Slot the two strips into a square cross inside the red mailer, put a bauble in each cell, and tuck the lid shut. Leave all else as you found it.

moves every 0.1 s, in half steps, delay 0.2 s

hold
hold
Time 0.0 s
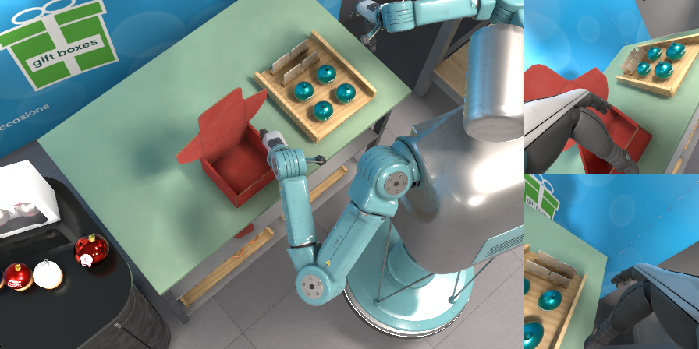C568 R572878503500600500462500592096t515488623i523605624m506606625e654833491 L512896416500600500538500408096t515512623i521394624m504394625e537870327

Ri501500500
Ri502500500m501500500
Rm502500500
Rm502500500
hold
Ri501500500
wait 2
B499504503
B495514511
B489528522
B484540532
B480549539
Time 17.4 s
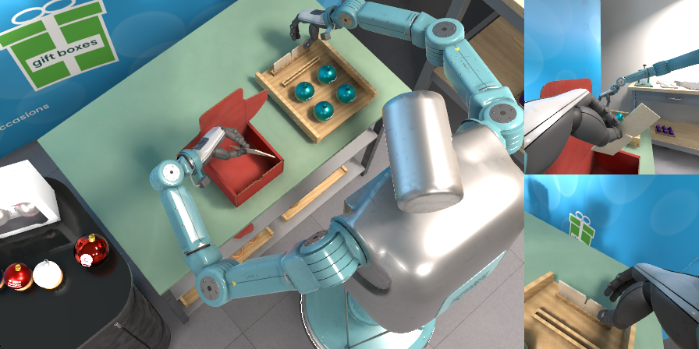C568 R531912517476595479434500575026t515526624i524567625m507567625e615843470 L489877413575566509483532407000t515461624i522449626m504446625e480869326

L469518475508512537500
L469518475510512537500
L469520475509512535500
L469520475507512535500
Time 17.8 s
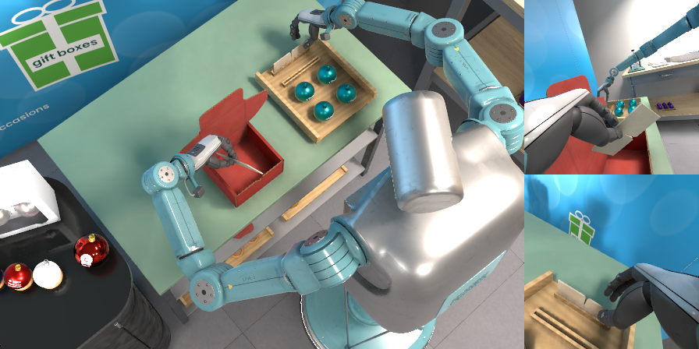C568 R531912518477595480434500575026t515526624i524567625m507567625e615843470 L482882408556583508466531411000t516461624i522449626m504446625e476865322

L468520473507512535500
L470520473509512535500
L470520473509512535500
L471520475507512535500
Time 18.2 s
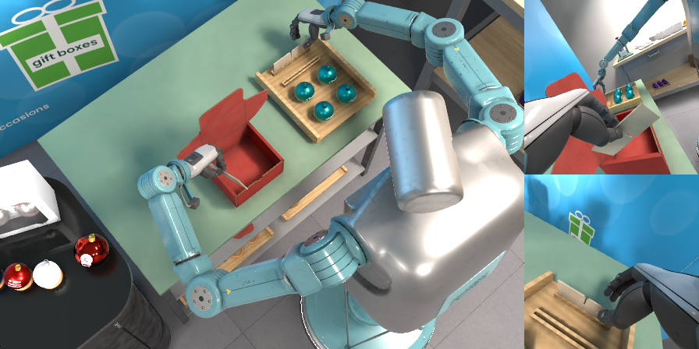C568 R531912518476595480434500575026t515526624i524567625m507567625e615843470 L474887401530595510450524417000t516461624i522449626m504446625e475862316

L471522475507512535500
L473520476509512533500
L478516479507510527500
L484510486505506517500
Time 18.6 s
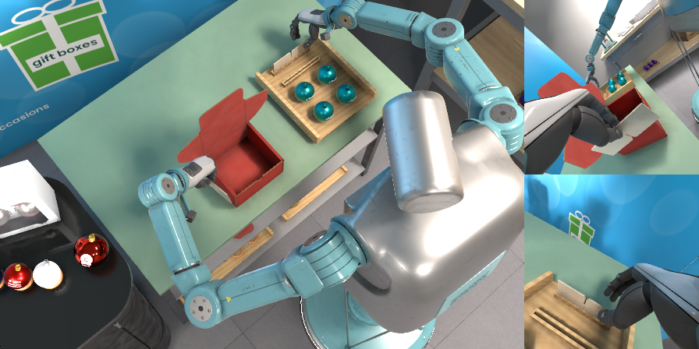C568 R531912518476595480434500575026t515526624i524567625m507567625e615843470 L467891396507599514438515423000t516461624i522449626m504446625e475860310

L493506496502502508500
L498502501
hold
hold
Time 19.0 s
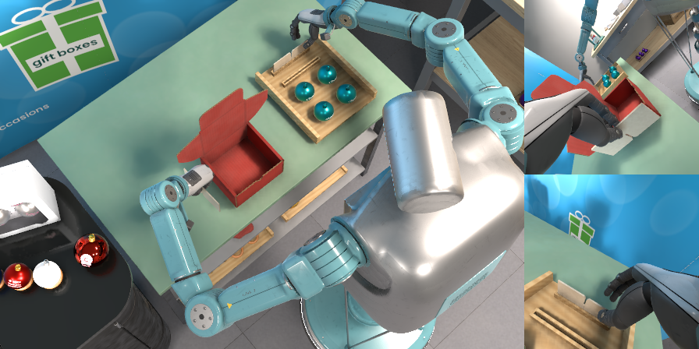C568 R531912518476595480434500576026t515526624i524567625m507567625e615843470 L463893394496599517433510426000t516461624i522449626m504446625e476860307

R500512500t500503500i500499500m500497500
R500524500t500505500i500497500m500495500
R499530498m500495500
R500526500t500504500i500497500m500494500
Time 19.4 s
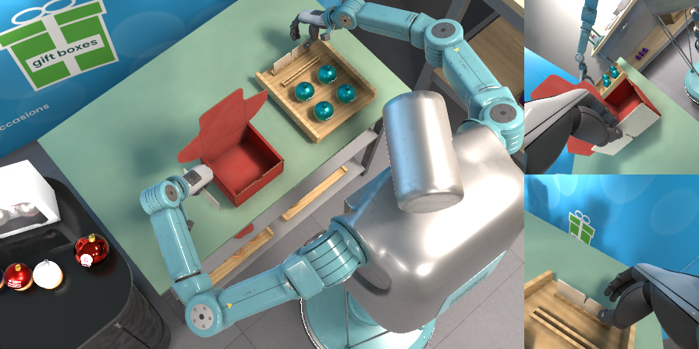C568 R531914518476595480434500575022t515529624i524566625m507565626e614845469 L463893394496599516434510426000t516461624i522449626m504446625e476860307

R500516500t500504500i500496500m500494500
Rm500494499
Rt500504500i500496500m500494499
Rt500504500i500496500m500495500
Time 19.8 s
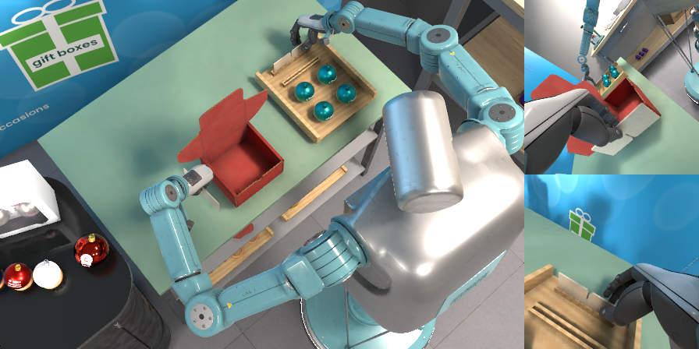C568 R531918517476595480434500575011t515533624i524562625m507557625e612847468 L463893394496599516434510426000t516461624i522449626m504446625e476860307

Rt500504500i500496500m500496500
R500498500t500504500i500496500m500496500
R500486500t500502500i500496500m500499500
R500472500t500499500i500496500e509474512
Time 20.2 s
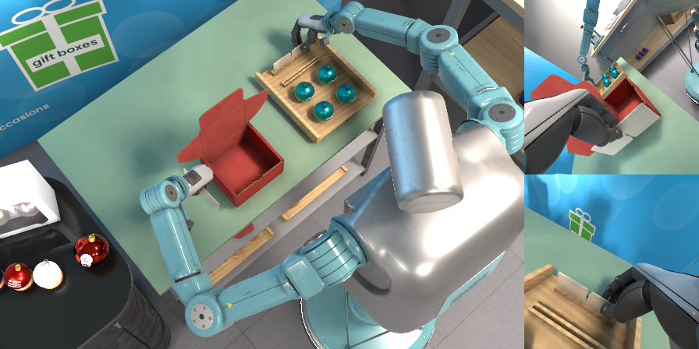C568 R531918517476595480434500575003t515537625i524557625m507553625e612847468 L463893394496599516434510426000t516461624i522449626m504446625e476860307

R500462500i500496500
R500460500i500496500
R500476500t500505499i499500500m499498499
Rt501509497i499499499m499496498
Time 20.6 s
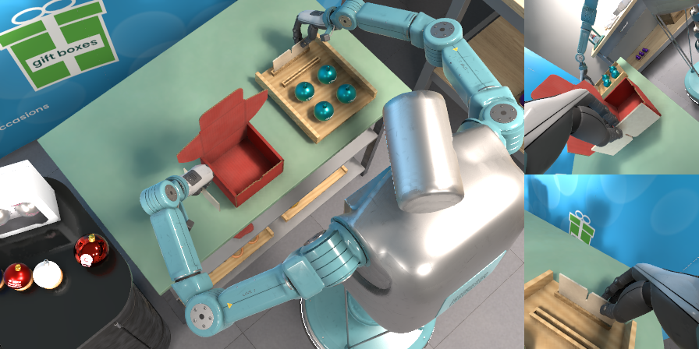C568 R531911517476595480434500576002t515536625i524553625m507553626e615841471 L463893394496599516434510426000t516461624i522449626m504446625e476859307

Rt501513496i498497498m499494497
Ri499495497
hold
R499484490i499495498
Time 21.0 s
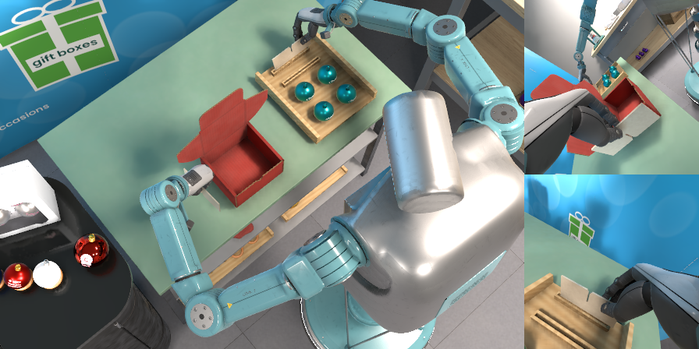C568 R531910517476595480434500576000t515539624i523554625m506552625e615841471 L463893394496599516434510426000t516461624i522449626m504446625e476859307

R501458471
R504446445
R506454415501500502500
R506466397
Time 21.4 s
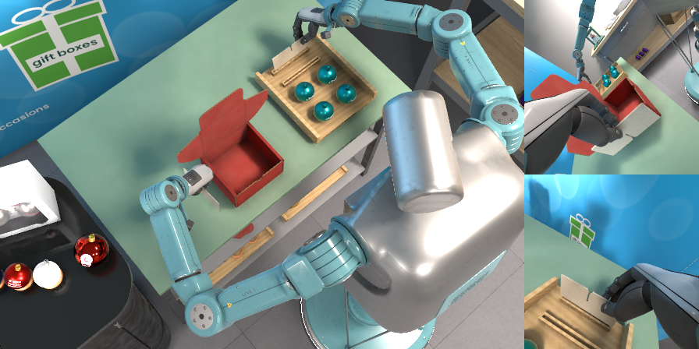C568 R531903512476595480434499576000t515539624i523553625m506552625e621835474 L463893394496599516434510426000t516461624i522449626m504446625e476859307

R504468389501498504500
R504466389
R504468389
R500470390499498502500e513500501
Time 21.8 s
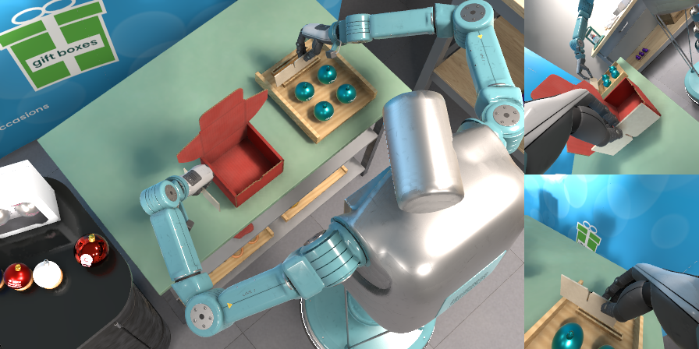C568 R532897493475595482434497575000t515539624i523553625m506552625e630831475 L463893394496599516434510426000t516461624i522449626m504446625e476859307

R496472391501498504500e498500501
R482476393
R464484396501498502500t499510497m500494497
R444496405501498502500
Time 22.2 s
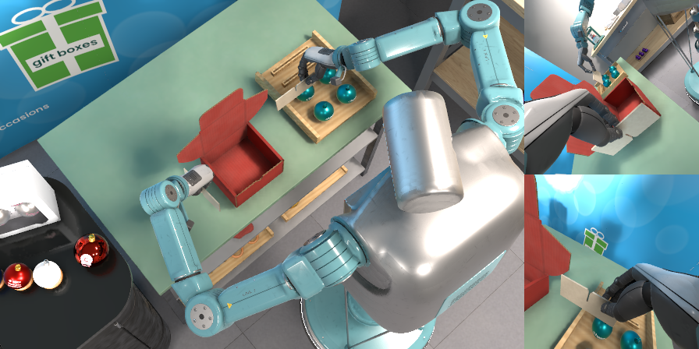C568 R532890467473595483434495575000t515539624i523553625m506552625e631832475 L464893394496599516434510426000t516461624i522449626m504446625e476860307

R430506415501498504500e411522484
R421510422e401520477
R417512423501498504500e401522469
R416512425e402524460
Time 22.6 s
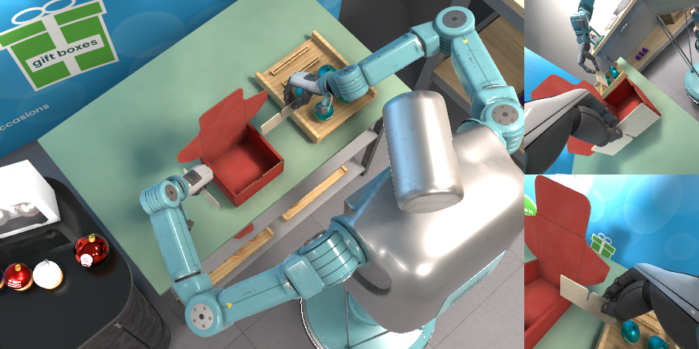C568 R518890449471594483433493574000t515539624i523553625m507552625e614836472 L463893394496599516434510426000t516461624i522449626m504446625e476859307

R416512427503500503500e405522453
R424510433e415518452
R438510444e432516456
R457506464501498502500e458510468
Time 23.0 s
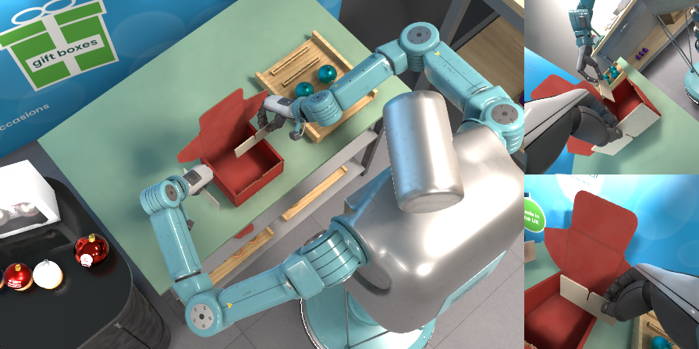C568 R501893433469594484433491574000t515539624i523553625m507552625e594841462 L463893394496599516434510426000t516461624i522449626m504446625e476860307

R481502484e482504486
hold
L500500500
hold
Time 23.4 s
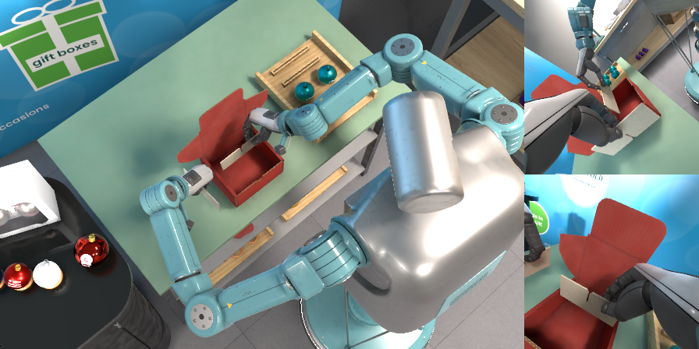C568 R496893428469594484433490573000t515539624i523553625m507552625e589842458 L464893394496599516434510426000t516461624i522449626m504446625e476859307

R500504500 L503500503
R498526501 L520500522
R496550501498498499500i499496499 L538500542500502500500
R498572501 L553500560500504500500
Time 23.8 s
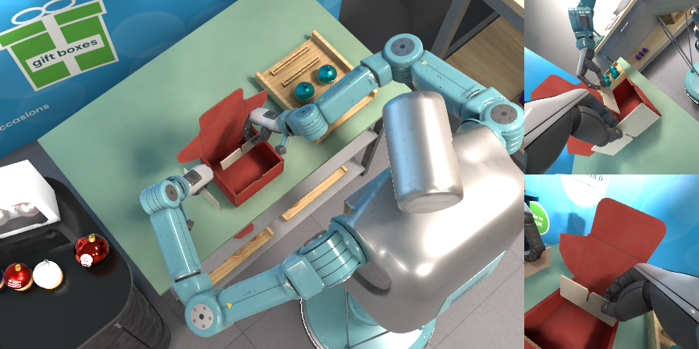C568 R496895428469594484433490573000t515539624i523553625m507552625e589843458 L465893396496599516434510426000t516461624i522449626m504446625e476860308

R500582500e501538479 L565500572499506498500
R500584500500500500500e498538478 L570500577499506498500
R500578500e500536477 L568502575501506498500
R502560499 L561514567
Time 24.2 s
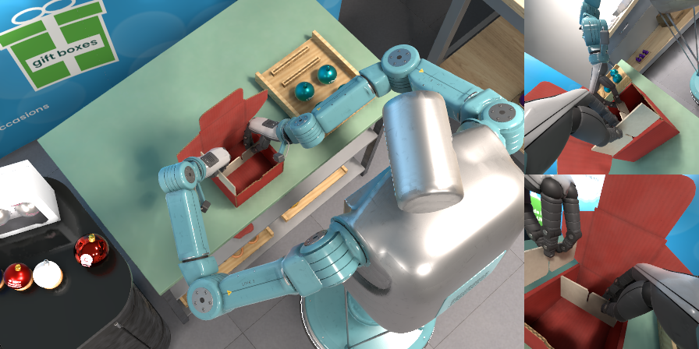C568 R495911429470594483432491573000t515539624i523553625m507552625e589851454 L477893410498599516431510428000t516461624i522449626m504446625e476865321

R500536500 L550526555502504499500
R502518499 L529538532
R500506500 L511542511
L502530501
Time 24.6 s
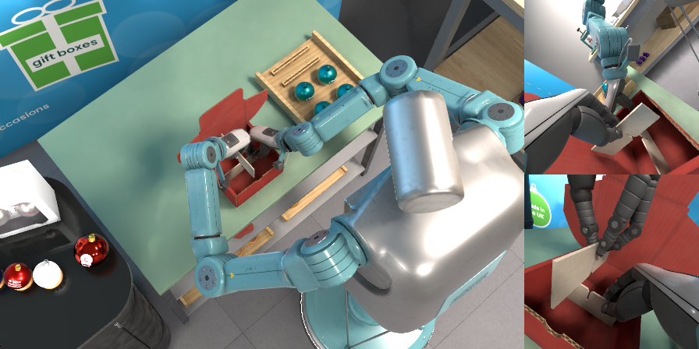C568 R495920428469594483432491572000t515539624i523553625m507552625e589856451 L487898421499599516429511430000t516461624i522449626m504446625e480869331

hold
hold
hold
hold
L502512501500498500500
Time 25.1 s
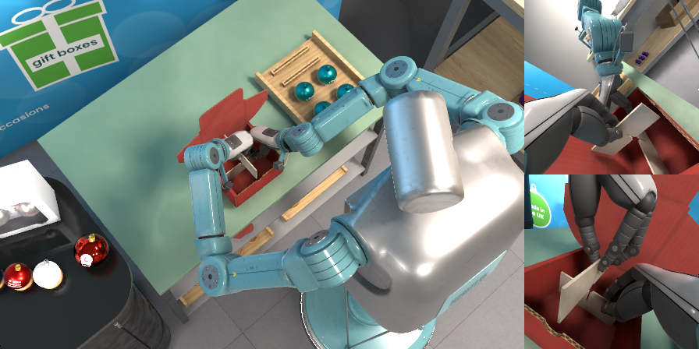C568 R495920428469594483432491572000t515539624i523553625m507552625e589856451 L488902422499599517429511430000t516461624i522449626m504446625e481871331

L505524503
L504534501
L500538500t501487496i499510496
L500538500
L500536500
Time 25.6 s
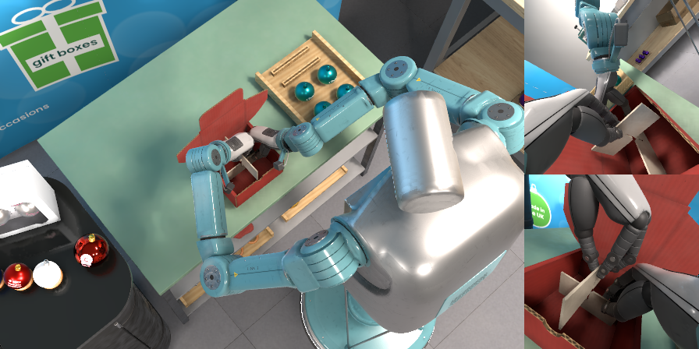C568 R495920428469594483432491572000t515539624i523553625m507552625e589856451 L488907422499599517430511430000t516461624i522449626m504446625e483873330

L500536500
L499532498
L499520498
hold
